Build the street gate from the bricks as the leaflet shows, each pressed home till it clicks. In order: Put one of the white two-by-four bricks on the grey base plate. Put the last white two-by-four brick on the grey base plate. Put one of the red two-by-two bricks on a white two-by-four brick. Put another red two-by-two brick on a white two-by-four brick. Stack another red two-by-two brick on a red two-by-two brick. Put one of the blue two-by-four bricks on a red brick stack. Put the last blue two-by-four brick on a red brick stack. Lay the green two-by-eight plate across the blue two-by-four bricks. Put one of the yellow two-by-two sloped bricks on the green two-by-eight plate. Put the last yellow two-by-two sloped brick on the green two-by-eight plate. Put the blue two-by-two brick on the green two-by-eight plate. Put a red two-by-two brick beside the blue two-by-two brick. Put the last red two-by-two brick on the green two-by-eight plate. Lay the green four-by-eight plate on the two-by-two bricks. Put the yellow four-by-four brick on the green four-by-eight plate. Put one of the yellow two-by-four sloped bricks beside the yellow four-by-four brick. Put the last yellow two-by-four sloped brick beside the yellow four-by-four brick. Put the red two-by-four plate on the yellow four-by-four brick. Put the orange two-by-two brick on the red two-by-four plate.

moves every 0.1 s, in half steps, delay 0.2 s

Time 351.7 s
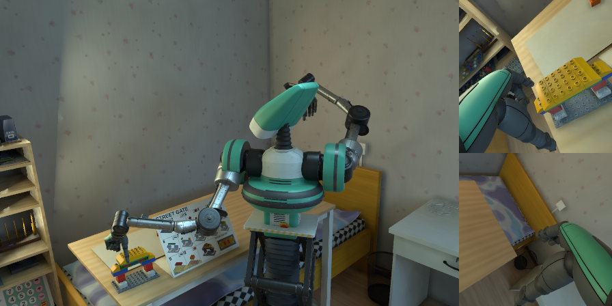C516 R597591730500600500532500595096t515488623i521606624m504606625r487607622l472604602e637581647 L379699587500600500560500420071t515511623i516395624m506456580r490460566l478460559e473663577

Lm500500496
hold
hold
hold
L496498520500514500500t500489502i500511502
L490498541500526500500t500484501i500517499e468502520
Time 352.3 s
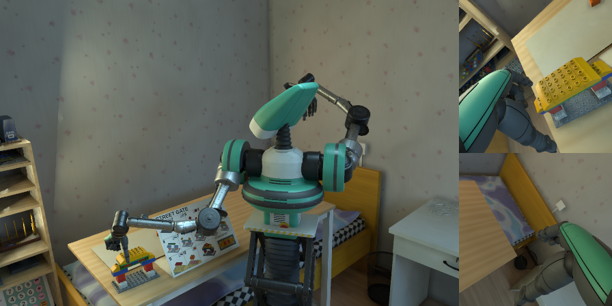C516 R597591730500600500532500595096t515488623i521606624m504606625r487607622l472604602e637581647 L379699587500600500560500420072t515512623i515395623m506457575r490460566l478460559e473663577

L485498557500536500500t500484497i500516496e454504535
L484500561500540500500t500488491i500513488e451500535
L484498564500542500500t501488484i501512485
L484500564500542500500t501491486i501510488
L484498564500542500500t500494491i500503494
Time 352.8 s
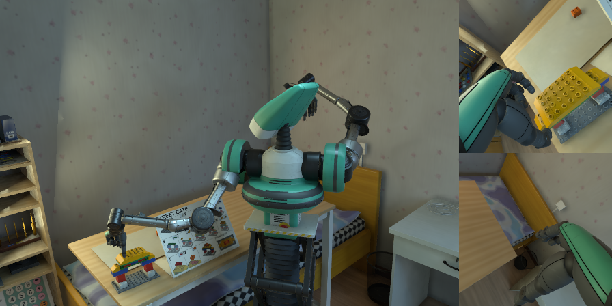C516 R597591730500600500532500595096t515488623i521606624m504606625r487607622l472604602e637582647 L375699598500600500537500407040t515492618i515418616m506457575r490460566l478460559e462662583

L485498563502542501500t500496497i500502499
L487500564503540500500t499500501i500501500
L487500564500540500500t500497500i501506499m500500498r500500499l501500499
L493504566500542500500t500498499i500501500m500500499r500500501l501501500
L497506564500542500500t501495498i501503499r499500500
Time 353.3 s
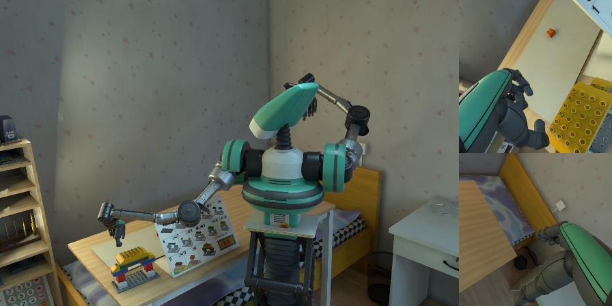C516 R597591730500600500532500595096t515488623i521606624m504606625r487607622l472604602e637581647 L371700614500600500502500400028t516483608i516425608m506457575r490460566l478460559e450657591

L505508563501542498500t501499499i500498500m500500501r500500501
L508510563500540500500
L513514564502540501500
L514514563502542501500
L518514561501542498500
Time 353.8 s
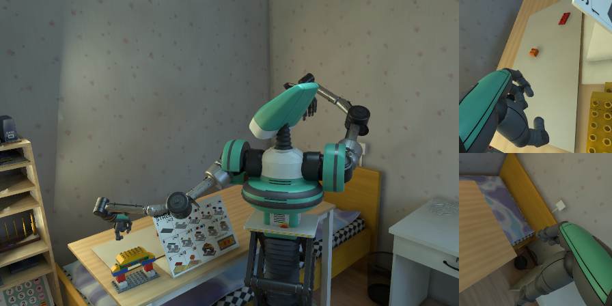C516 R597591730500600500532500595096t515488623i521606624m504606625r487607622l472604602e637581647 L371703632500600499464499407024t517480606i517426607m506457574r490460566l479461559e441653601

L521514560501542498500
L525516559500540500500
L529516557500540500500
L533516555500540500500
L534514553501542498500
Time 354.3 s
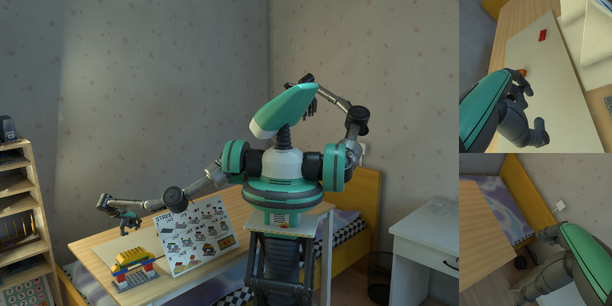C516 R597591730500600500532500595096t515488623i521606624m504606625r487607622l472604602e637581647 L376706646500600499436500423025t517481606i517426607m506457574r490460566l479461559e436652612

L537514553503542500500
L538514551503542500500
L542516550500540500500e500502523
L542514547500540500500e493492518
L546514545501542498500e494490513
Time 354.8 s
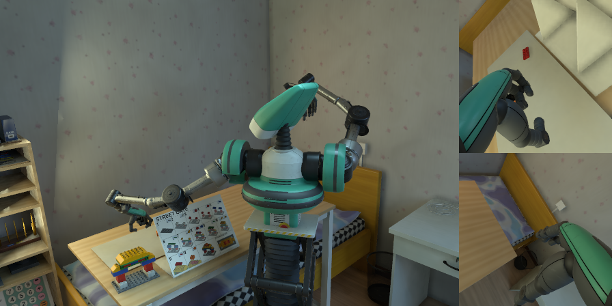C516 R597591730500600500532500595096t515488623i521606624m504606625r487607622l472604602e637581647 L384711659500600500413500451025t517481606i517426607m506457574r490460566l479461559e436653620

L547516543501542498500e496496517
L549516542501540498500e495494516
L549514542501540498500e496494517
L549514537501540498500e496494517
L551514539501542498500e496490520
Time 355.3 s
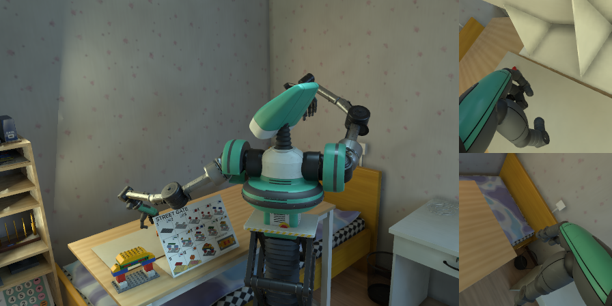C516 R597591730500600500532500595096t515488623i521606624m504606625r487607622l472604602e637581647 L395715671500600499401500485025t517481606i517426607m506457574r490460566l479461559e434652623

L552514537501542498500e496490520
L554514536500542500500e498494522
L554514536501540498500e497490523
L554514536501540498500e496486527
L553514533501540498500e497490529
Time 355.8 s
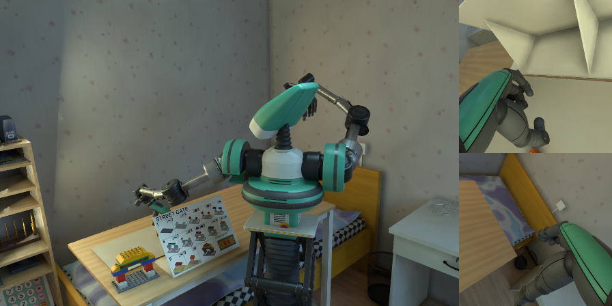C516 R597591730500600500532500595096t515488623i521606624m504606625r487607622l472604602e637581647 L408719681500600499402500521025t517481606i517426607m506457574r490460566l479461559e433650629

L555514534501540498500e502496530
L556512532501542498500
L555512534500542500500
L556512532500542500500
L556514532503540500500
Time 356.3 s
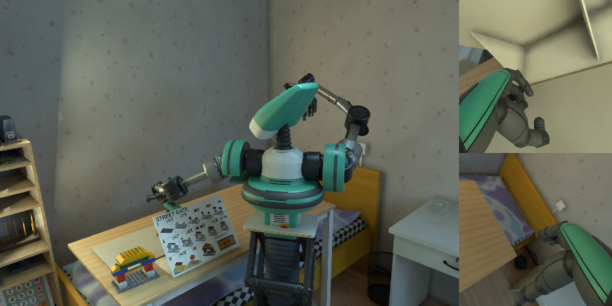C516 R597591730500600500532500595096t515488623i521606624m504606625r487607622l472604602e637581647 L421723690500600499416501554025t517481606i517426607m506457574r490460566l479461559e433648637

L557514531501540498500
L557514531501540498500
L556512532501542498500
L556512532501542498500e517504542
L551512529500538500500e517500542
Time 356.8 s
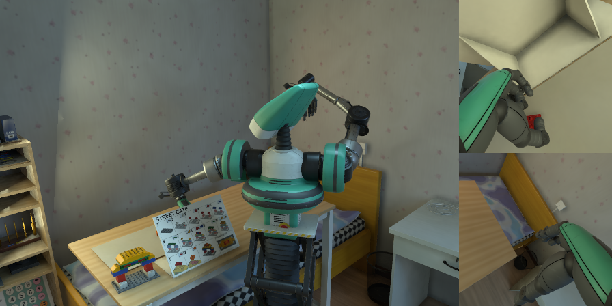C516 R597591730500600500532500595096t515488623i521606624m504606625r487607622l472604602e637581647 L435727698500600499440501580025t517481606i517426607m506457574r490460566l479461559e436649647

L544510525500530500500
L527506514500518500500
L512502504
hold
hold
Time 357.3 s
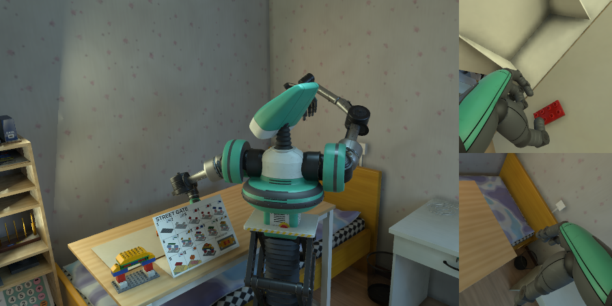C516 R597591730500600500532500595096t515488623i521606624m504606625r487607622l472604602e637581647 L445729704500600499462501593025t517481606i517426607m506457574r490460566l479461559e439651654

hold
L502516504
L503534505501502498500
L506544505
L503544503
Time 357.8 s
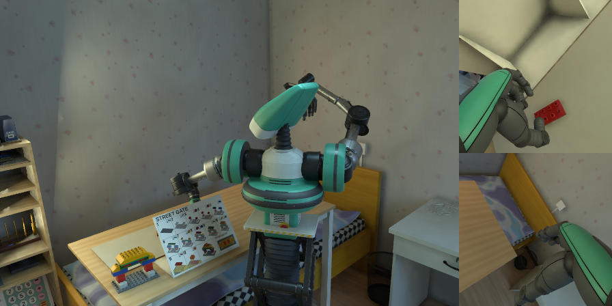C516 R597591730500600500532500595096t515488623i521606624m504606625r487607622l472604602e637581647 L445732705500600499462501593025t517481606i517426607m506457574r490460566l479461559e440653655

L503538503502500501500
L502532501
L502524501
L500518500
L500510500
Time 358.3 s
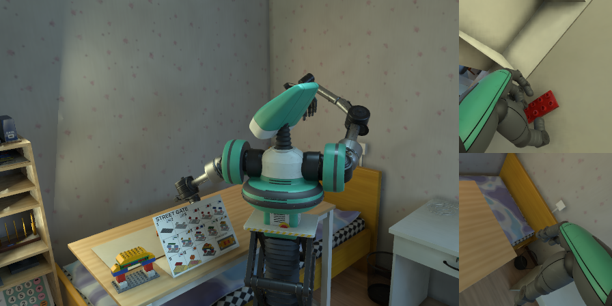C516 R597591730500600500532500595096t515488623i521606624m504606625r487607622l472604602e637581647 L445741705500600500463500593025t517481606i517426607m506457574r490460566l479461559e445658657

hold
hold
Lt500498501i500502501
Lt501492501i501508501
Lt500493501i500503501
Lt500498499i500502499m500500499r500500499
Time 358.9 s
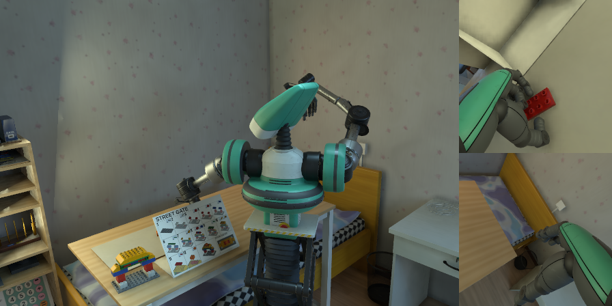C516 R597591730500600500532500595096t515488623i521606624m504606625r487607622l472604602e637581647 L445742705500600500463500593024t517480606i517427607m506457574r490460566l479461559e445658657

Lt500495498i501505498m500500497r500500497l500500498
Lt500494497i501507497l501500497
Lm500500497r500500497
Lt501493498i501507498m500500497r500500497l501499497
Lm500500497r500500497
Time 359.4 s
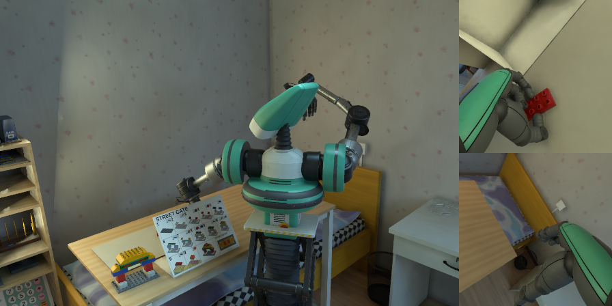C516 R597591730500600500532500595096t515488623i521606624m504606625r487607622l472604602e637581647 L445743705500600500463500593016t517474606i517432607m506457572r490460564l479461557e445659657

Lm500500497r500500497l500500498
Lm500500497r500500497l500500498
hold
L498496499m500500497r500499497l500499498
L498486499
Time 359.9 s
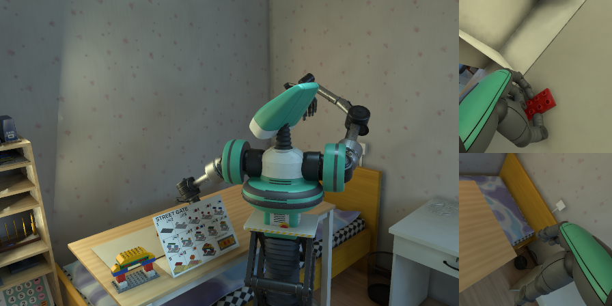C516 R597591730500600500532500595096t515488623i521606624m504606625r487607622l472604602e637581647 L445743705500600500463500593015t517474606i517432607m506457567r491460559l479461554e445658657

L498474499
L498466499t500492498i501508498m500499498r499499499l500499499
L494460498500492500500
L485460493500476500500
L470464489498464499500r500498499l500499499
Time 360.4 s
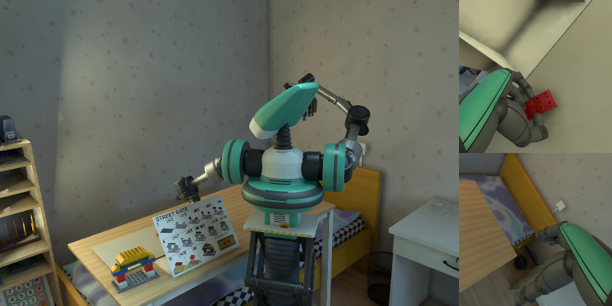C516 R597591730500600500532500595096t515488623i521606624m504606625r487607622l472604602e637581647 L445736705500600500461500592016t517474607i517432608m506456563r490459557l478459551e442655655

L457474486498460499500
L450480483498458499500
L445484482500458500500
L445486482500458500500
L447488483500460500500
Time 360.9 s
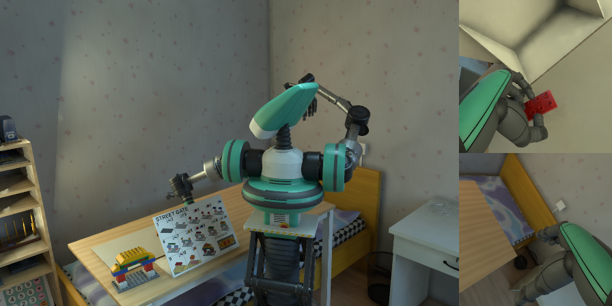C516 R597591730500600500532500595096t515488623i521606624m504606625r487607622l472604602e637581647 L436730702500600500436500577016t517474607i517432608m506455563r490457556l478458551e436649649

L448488481500460500500
L448488481500460500500
L447488480497458500500
L448486479497458500500
L452486474500460500500
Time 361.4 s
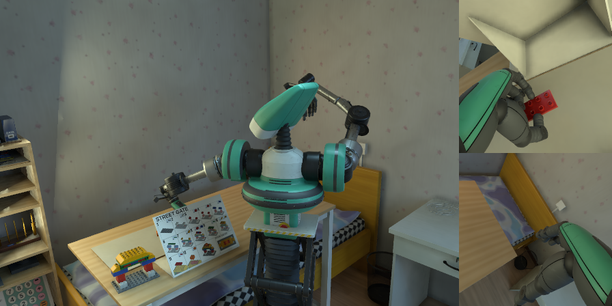C516 R597591730500600500532500595096t515488623i521606624m504606625r487607622l472604602e637581647 L422726696500600500411500546016t517474607i517432608m506456563r490457556l478458551e434647643

L453486469500460500500
L455484466499460502500
L459484462499458502500e489492453
L463484460499460502500
L466484457500460500500
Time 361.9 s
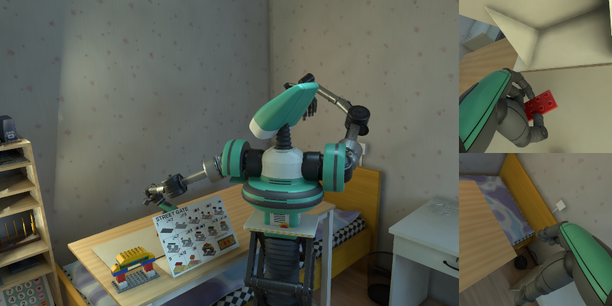C516 R597591730500600500532500595096t515488623i521606624m504606625r487607622l472604602e637581647 L410722689500600500401500512016t517474607i517432608m506456563r490457556l478458551e432646634

L467484455500460500500
L468484454500458500500
L470484455499458502500e511514439
L472484452499460502500e513518439
L475484451500460500500e518520440
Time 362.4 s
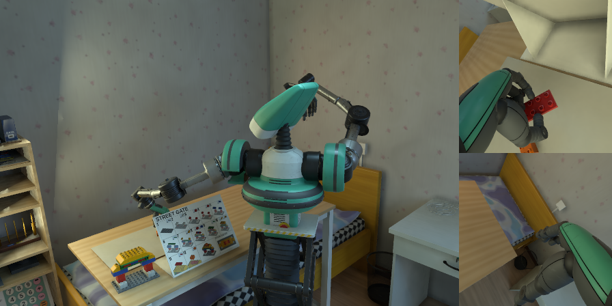C516 R597591730500600500532500595096t515488623i521606624m504606625r487607622l472604602e637581647 L403718677500600500403500477016t517474607i517432608m506456563r490457556l478458551e433647619

L476484450500460500500e521522442
L476484453500458500500e524518445
L478484451499458502500e527522447
L479484450497460500500e530522450
L480486448498460499500e531520453
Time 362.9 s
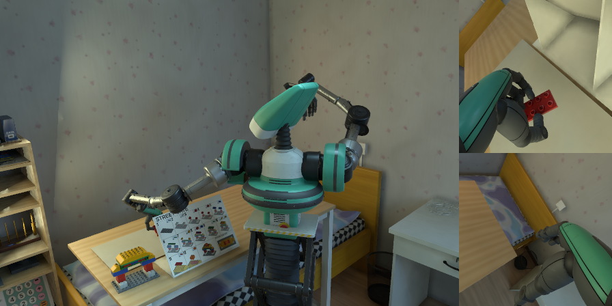C516 R597591730500600500532500595096t515488623i521606624m504606625r487607622l472604602e637581647 L397714665500600500417500444016t517474607i517432608m506456563r490457556l478458551e439652605

L480484448500460500500e535524456
L483484448500458500500e537522458
L486486447499460502500
L484486446497460500500
L483484448498460499500e536518468
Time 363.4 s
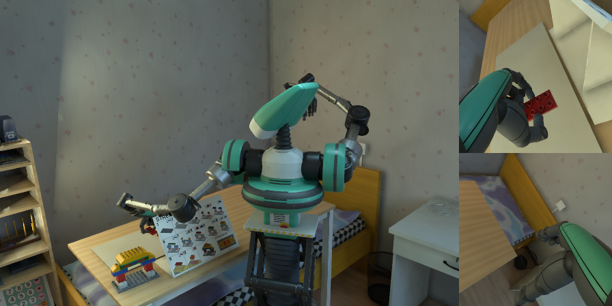C516 R597591730500600500532500595096t515488623i521606624m504606625r487607622l472604602e637581647 L393710651500600500442500419016t517474607i517432608m506456563r490457556l478458551e448657594

L485484449500458500500e538524472
L487486449500458500500
L487484446499460502500
L487486446500460500500e535510472
L487488446498460499500e538520485
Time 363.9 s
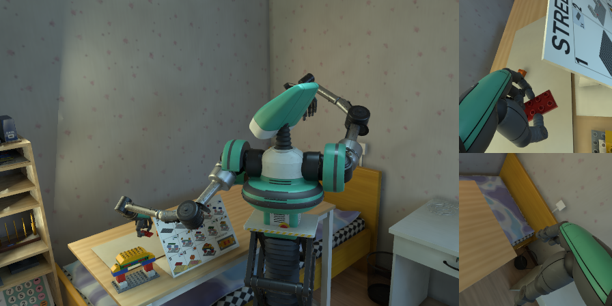C516 R597591730500600500532500595096t515488623i521606624m504606625r487607622l472604602e637581647 L390707639500600500470500405016t517474607i517432608m506456563r490457556l478458551e457660586

L487492446498458499500e537520486
L487494446497458500500
L488498444499458502500
L488498444500460500500
L488500444500460500500
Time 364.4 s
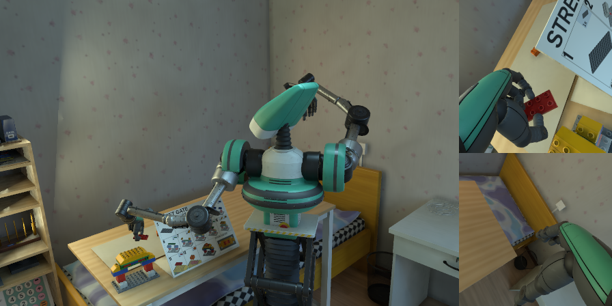C516 R597591730500600500532500595096t515488623i521606624m504606625r487607622l472604602e637581647 L387704625500600500506500400016t517474607i517432608m506456563r490457556l478458551e466663581

L487500446500460500500
L488502444499458502500
L488502444498458499500
L489502447498460499500e528508494
L489502450500464500500e522518505
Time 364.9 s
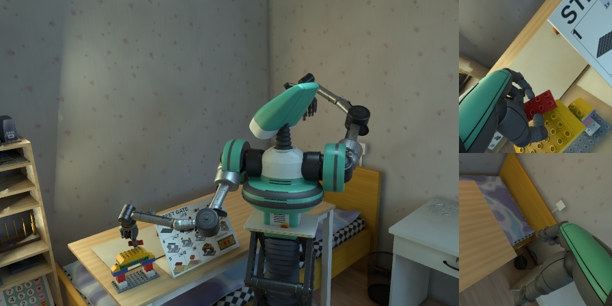C516 R597591730500600500532500595096t515488623i521606624m504606625r487607622l472604602e637581647 L384704610500600500543500410016t517474607i517432608m506456563r490457556l478458551e475664577

L492502462499474502500e518520509
L496502479499486502500
hold
hold
hold
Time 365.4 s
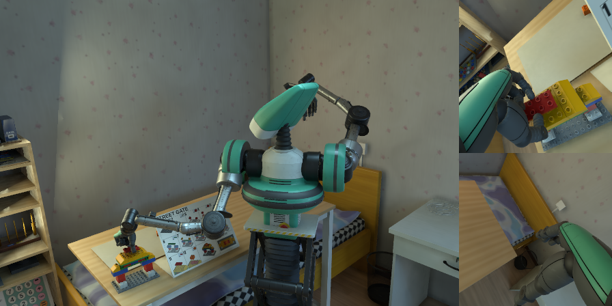C516 R597591730500600500532500595096t515488623i521606624m504606625r487607622l472604602e637581647 L383704602500600500560500420016t517474607i517432608m506456563r490457556l478458551e478667578

hold
L499508502502500488500
L497514503504498480500
L497512503504498483500
L499504502501500493500
hold
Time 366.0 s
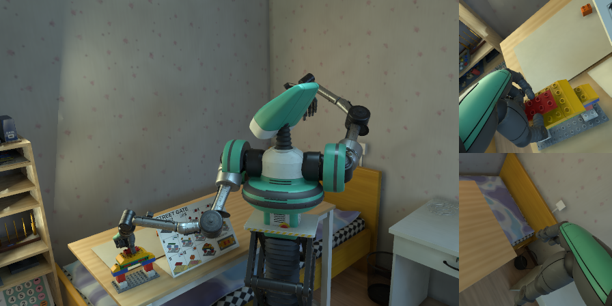C516 R596591730500600500532500595096t515488623i521606624m504606625r487607622l472604602e637581647 L383707602509600503560496420016t517474607i517432608m506456563r490457556l478458551e474666579

hold
L504500498501500498500
L507504498
L504506498
L500504500
